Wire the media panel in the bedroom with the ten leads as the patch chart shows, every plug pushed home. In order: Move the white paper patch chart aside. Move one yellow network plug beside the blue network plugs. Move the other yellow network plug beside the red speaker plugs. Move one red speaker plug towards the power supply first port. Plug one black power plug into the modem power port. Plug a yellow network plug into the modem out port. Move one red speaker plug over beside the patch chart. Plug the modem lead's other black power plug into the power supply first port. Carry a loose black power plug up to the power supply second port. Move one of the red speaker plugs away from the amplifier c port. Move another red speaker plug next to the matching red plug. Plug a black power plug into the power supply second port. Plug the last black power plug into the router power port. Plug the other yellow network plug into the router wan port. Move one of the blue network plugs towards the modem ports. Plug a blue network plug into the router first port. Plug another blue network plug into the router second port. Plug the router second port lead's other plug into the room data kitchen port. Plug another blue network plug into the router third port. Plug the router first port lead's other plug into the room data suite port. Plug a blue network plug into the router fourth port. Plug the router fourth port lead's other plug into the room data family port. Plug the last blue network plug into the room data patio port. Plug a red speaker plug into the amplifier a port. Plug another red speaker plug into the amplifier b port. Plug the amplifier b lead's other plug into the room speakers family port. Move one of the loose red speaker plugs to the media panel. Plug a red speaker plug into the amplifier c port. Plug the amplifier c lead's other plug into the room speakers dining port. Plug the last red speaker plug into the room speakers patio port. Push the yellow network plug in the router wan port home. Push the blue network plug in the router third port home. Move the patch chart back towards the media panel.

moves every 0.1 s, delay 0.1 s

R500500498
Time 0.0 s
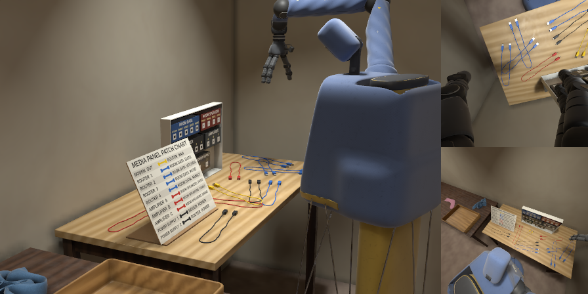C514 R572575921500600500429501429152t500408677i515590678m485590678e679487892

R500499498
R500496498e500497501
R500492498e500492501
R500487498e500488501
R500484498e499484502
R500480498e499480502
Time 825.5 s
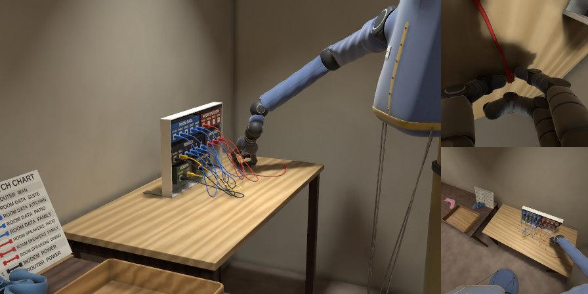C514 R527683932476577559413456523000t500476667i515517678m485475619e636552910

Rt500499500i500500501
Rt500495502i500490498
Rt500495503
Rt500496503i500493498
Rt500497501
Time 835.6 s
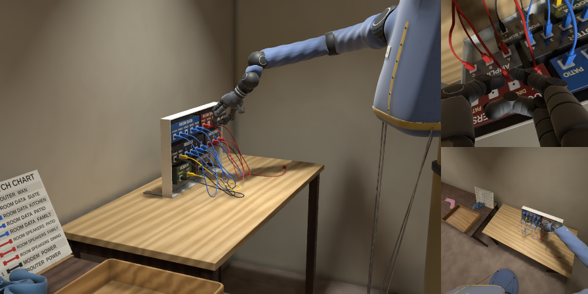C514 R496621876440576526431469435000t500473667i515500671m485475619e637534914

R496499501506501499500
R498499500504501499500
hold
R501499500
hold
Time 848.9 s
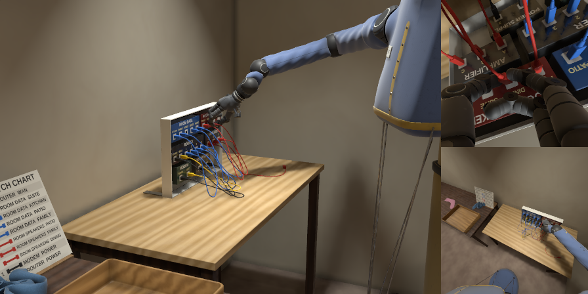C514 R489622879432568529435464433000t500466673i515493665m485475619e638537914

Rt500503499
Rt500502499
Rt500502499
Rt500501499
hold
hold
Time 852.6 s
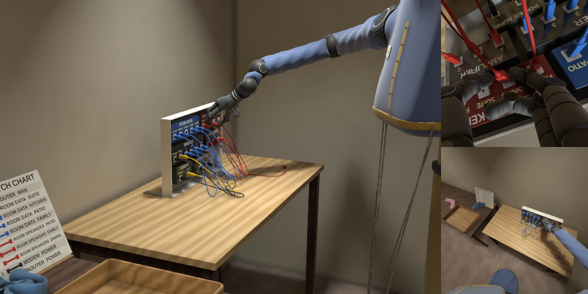C514 R488622879432568528436464432014t500450673i515498673m485475619e638537914

Ri500502504
Ri500507506
Ri500514508
R500500500i500520509
R504499499499500501500i500524508
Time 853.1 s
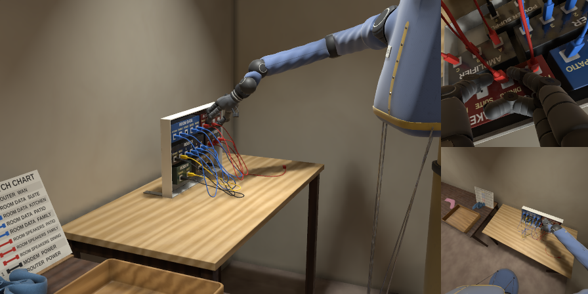C514 R488622879432568528436464432013t500450673i515496675m485475619e638537914

R509498497498500502500i500522507
R510498497498500502500i500520505
R509499498i500514502
Ri500500498
R503499498i500494496
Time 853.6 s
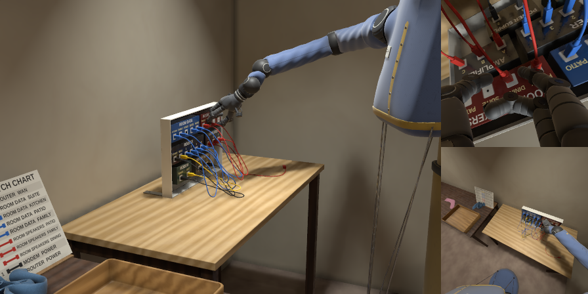C514 R491621879431567527436461433023t500450673i515516680m485475619e641533915

Ri500494497
hold
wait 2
Rt500503499i500493494
Rt500525497i500484490
Rt500525497i500483490
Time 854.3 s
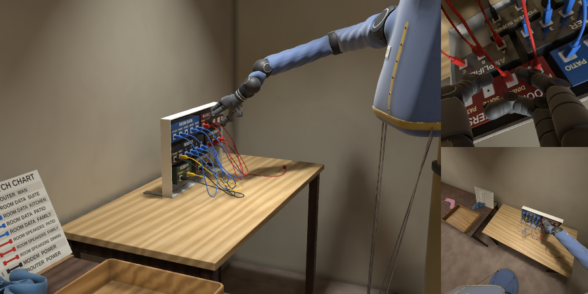C514 R492621879431567527436461433018t500451673i515508676m485475619e642533915

Ri500485489
Rt500511497i500485488
Rt500514494i500482486
Rt500515494i500482487
Rt500517493
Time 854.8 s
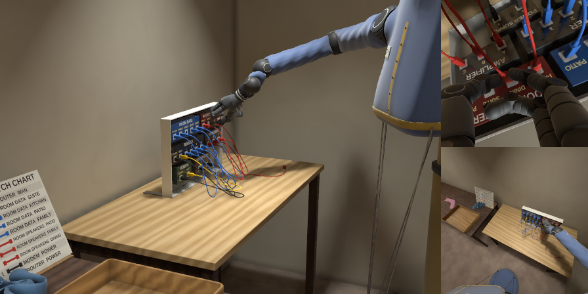C514 R492621879431567527436461433000t500470671i515498668m485475619e642533915

Rt500519493
Rt500521492
Rt500522492
hold
Rt500511498
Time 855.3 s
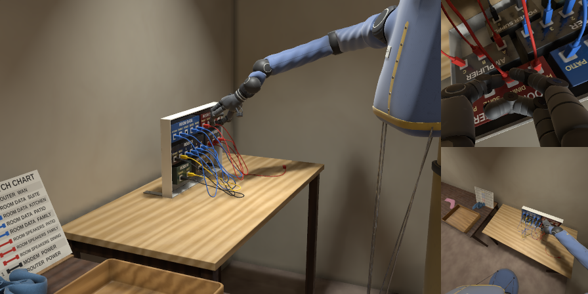C514 R492621879431567527436461433000t500473670i515500669m485475619e642533915

Rt500519493
Rt500526490
Rt500531488
Rt500531488
Rt500531487
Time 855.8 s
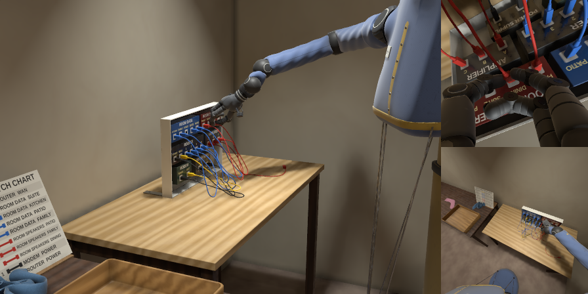C514 R492621879431567527436461434000t500476671i515503670m485475619e642533915

hold
hold
hold
hold
R496499498
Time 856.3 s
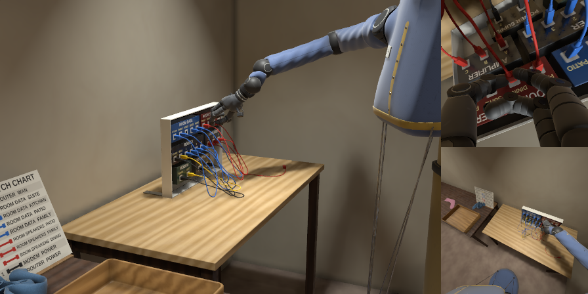C514 R493621879431567527436462434000t500479672i515506671m485475619e642533915

R494499499
R492498499
R490498500
R489499501
R488499501
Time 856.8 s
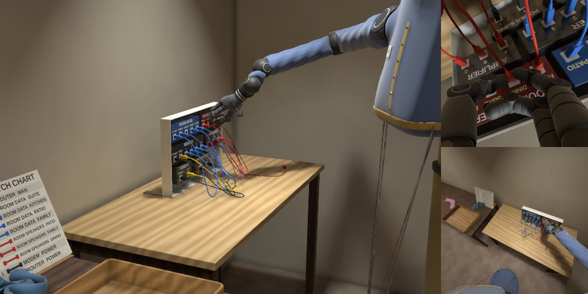C514 R492621879432568527436462434000t500479671i515505671m485475619e641534915

R488499501
R488499501
hold
Rt500505495
Rt500504495
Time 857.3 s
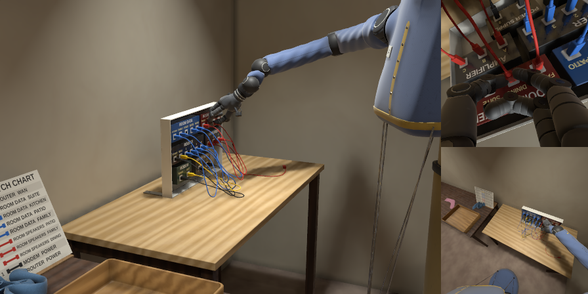C514 R491621880432568527436462434000t500478671i515505670m485475619e640534915

Rt500505495
Rt500514494
Rt500524491
Rt500529490
R498500501
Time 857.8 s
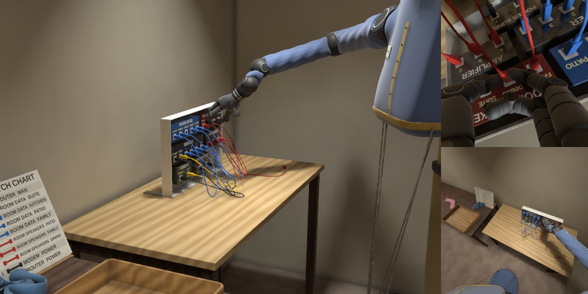C514 R489621879431568527436462434000t500471670i515498667m485475619e640535915

R500500500
R500500499
R501500499
hold
hold
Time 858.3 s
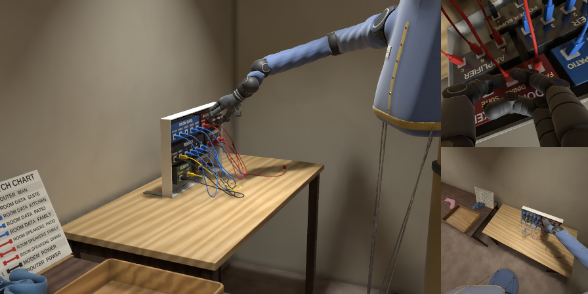C514 R490621880431567527436461433000t500475671i515502669m485475619e641534915

Rt500502498i500507506
Rt500487502i500515509
Rt500486499i500518509
Rt500487497i500516507
R501499498t500500499i500506504
Rt500507501i500504505
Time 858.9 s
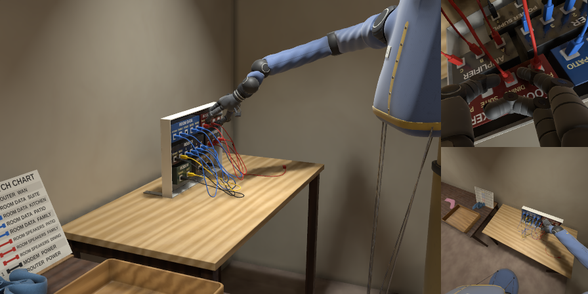C514 R490621880431567527436461433009t500462670i515514676m485475619e641534915

Rt500508502i500502504
hold
Rt500502501i500503502
Ri500503500
Rt500505497i500504498
Rt500506495i500504497
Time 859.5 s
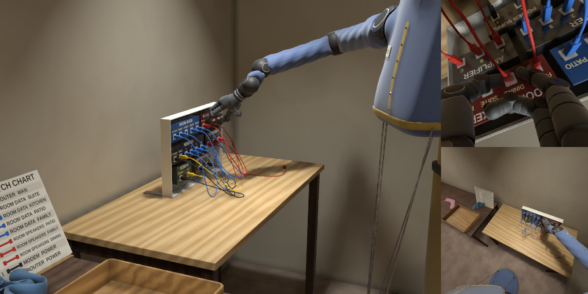C514 R490621879431567526437461433002t500469671i515513679m485475619e641534915

R502500499t500505496i500504497
R513498494i500503499
R526496489i500500501
R541492488500502500500i500498502
R551488491499504499500i500497501
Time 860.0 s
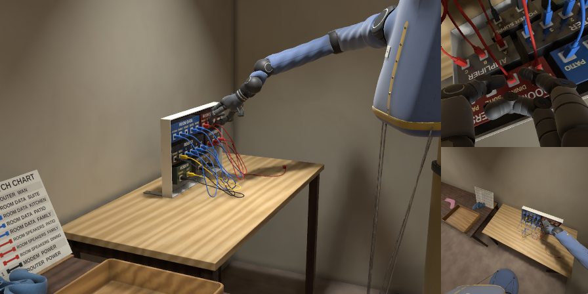C514 R497620877431567527436461433000t500474667i515516676m485475619e646528917

R555485496499505499500i500497501
R556487501498507499500
R555494509498509499500
R553502517498511499500e525464501
R549511525497513499500e521469500
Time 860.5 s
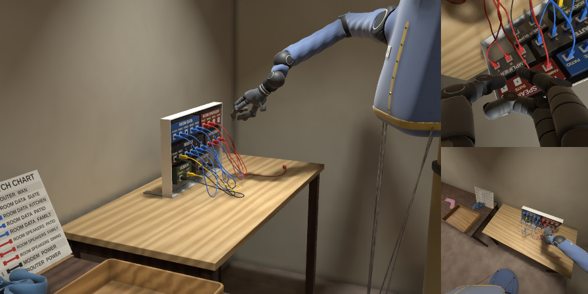C514 R525615879435569534428460443000t500474667i515513678m485475619e659507918

R545516530497515499500
R543520533497515499500
R541520533497515499500
R541522533497516499500
R541526531497516499500
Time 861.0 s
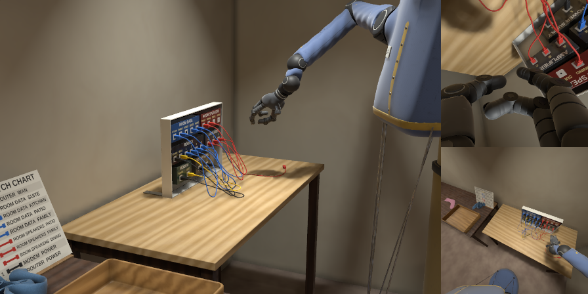C514 R548624895446571545416458466000t500474667i515513678m485475619e665496918

R538530528497516499500
R537534526497516499500
R534539523497516500500
R532542520497516500500
R530546517497515500500
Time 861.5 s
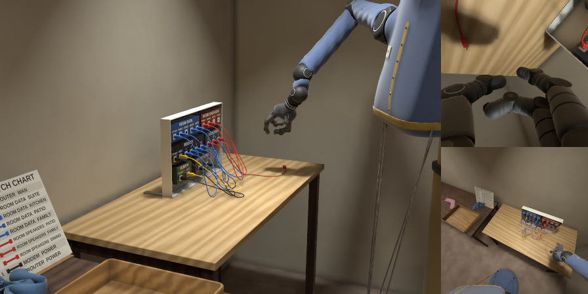C514 R566639909459574553410457491000t500474667i515513678m485475619e665497918

R528547516497515500500
R525549513497514500500
R522549511498512500500
R515544507499508500500
R509537503499505500500
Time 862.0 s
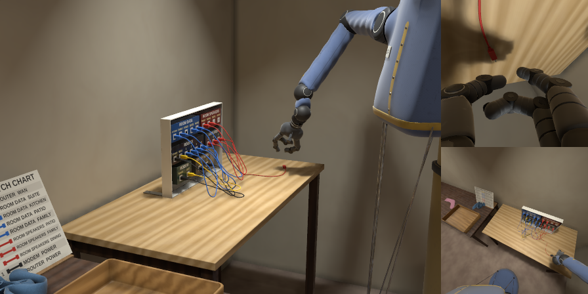C514 R579665918473577558412456517000t500474667i515513678m485475619e659511919

R504526500
R502517499
R501508499
hold
hold
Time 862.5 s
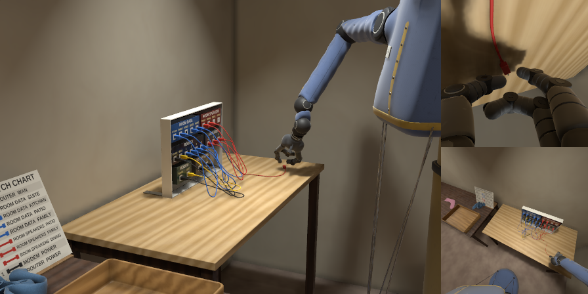C514 R582678919476577558412457521000t500474667i515513678m485475619e656521918

R502504499
R502509500500501501500
R502511500
R502510499500501500500
R502508499
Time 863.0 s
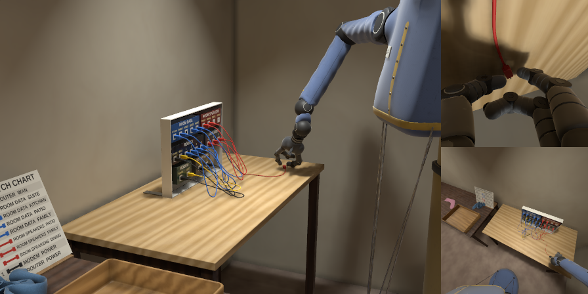C514 R582682920476577558413456522000t500474667i515513678m485475619e655524918

R501505499
R501502499
hold
hold
R501500500
R501501500
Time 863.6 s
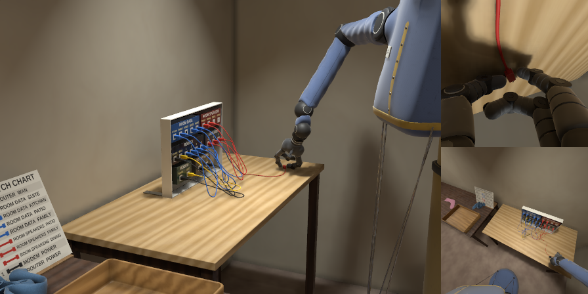C514 R582683920476577559413456522000t500474667i515513678m485475619e655525918

R501501500
hold
hold
R501500500
R500501500501499500500
hold
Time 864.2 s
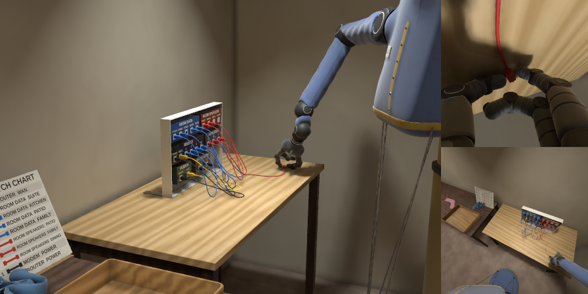C514 R582683920476577559413456521000t500475667i515513678m485475619e655525918

R501500499
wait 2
R501501500500501500500
R501501501
R501501501
R501501500
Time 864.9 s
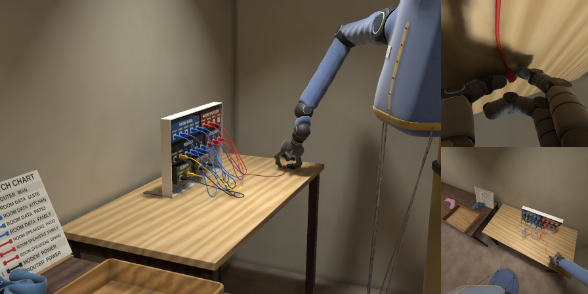C514 R582684920476577559413457522000t500475666i515513678m485475619e655525918

hold
hold
R501501499499500501500
R501502500i500499501
hold
hold
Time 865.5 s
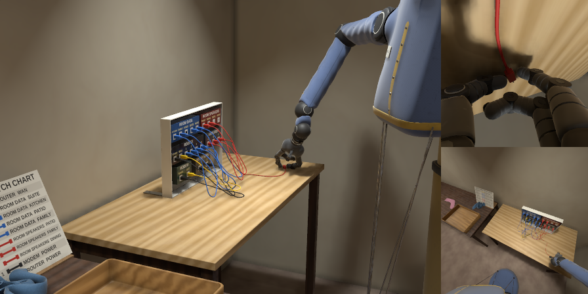C514 R582684921476578558413456522000t500476666i515513678m485475619e655525918

R501502499500500501500
R501501499500500502500i500499500
hold
Ri500500499
R501501499501500501500
Ri500501499
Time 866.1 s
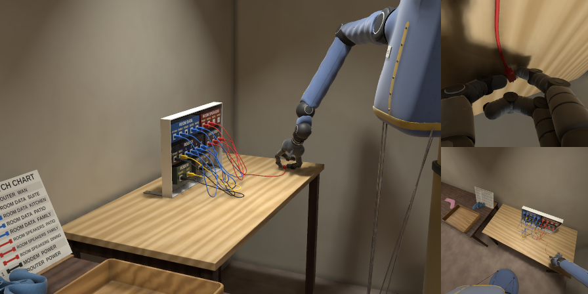C514 R582684921475577558414455522000t500476666i515512678m485475619e656524918

Ri500501500
hold
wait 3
Ri500482490
Ri500479489
Ri500482489
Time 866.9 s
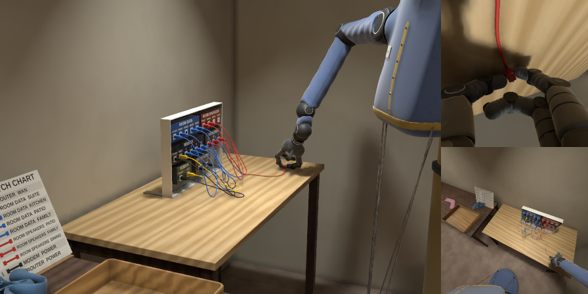C514 R582684921474577558414455522000t500475666i515504673m485475619e656524918

Ri500478486
Ri500478485
Ri500478485
Ri500478485
Ri500478485
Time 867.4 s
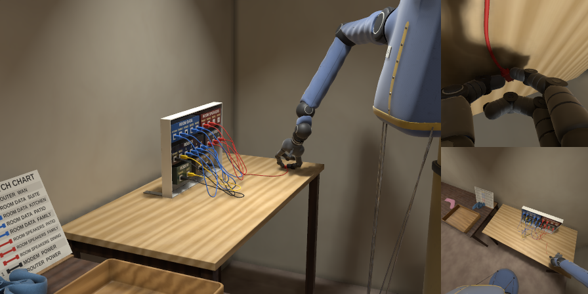C514 R582683921474577558414454522000t500473667i515500671m485475619e656524918

hold
R502503498
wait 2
Rt500501500i500516508
Rt500499500i500522509
Rt500499500i500526509
Rt500498501i500516506
Rt500498501i500499501
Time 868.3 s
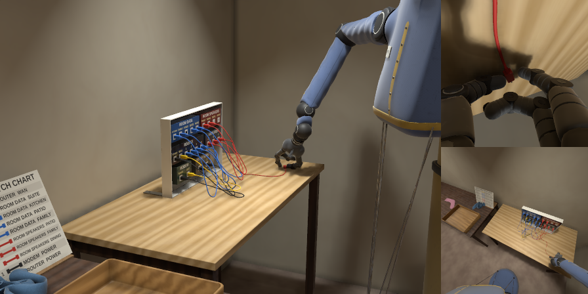C514 R582684921474577558414455522000t500474666i515519679m485475619e656524918

Ri500490498
Ri500489497
Ri500493498
hold
hold
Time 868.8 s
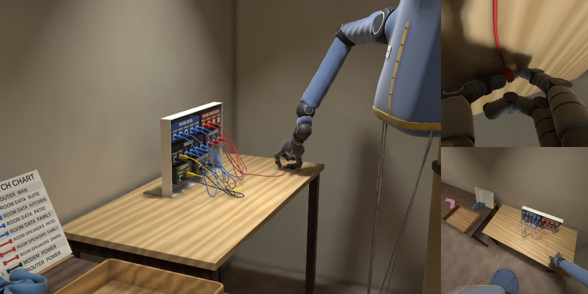C514 R582684921474577558414455522000t500474666i515514679m485475619e656524918

R501498499
R501495499
R501492499
R501492498
R500494499
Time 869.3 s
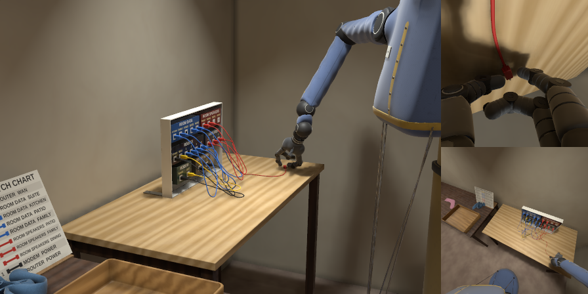C514 R582681921474577558414454522000t500473667i515513678m485475619e656523918

R500498499
hold
hold
Rt500499503
hold
hold
Rt500500501
Rt500500501
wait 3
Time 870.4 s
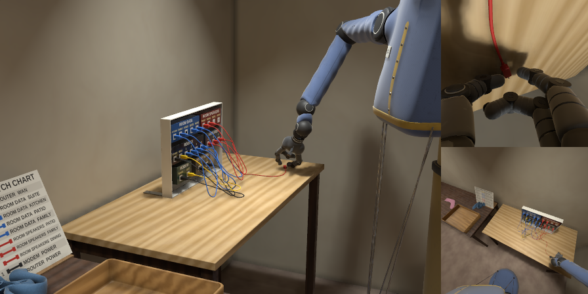C514 R582680921474577559414454522000t500471670i515513678m485475619e656522918

hold
R502504498500503499500
R503507497500505497500
R502508497
R501505498
Rt500501498
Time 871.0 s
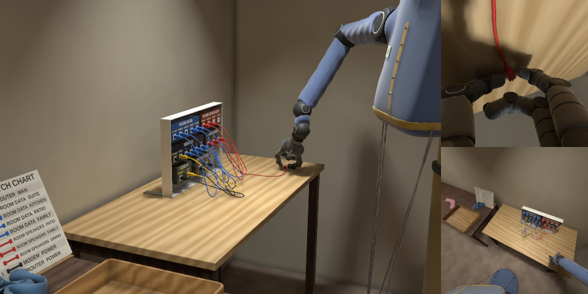C514 R583683920479578559414457526000t500473670i515513678m485475619e655525918

Rt500500496
Rt500497496
Rt500496496
Rt500499500
Rt500501503
